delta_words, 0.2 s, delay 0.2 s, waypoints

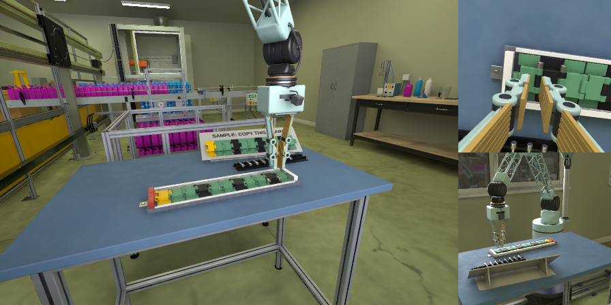R 153 251 667, 0 100 -1, -95 0 -31, 16. Camera 324, -1 31 95, 100 3 0

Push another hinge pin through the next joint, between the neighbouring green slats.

R right 59 down 2 away 98 tipaway 0
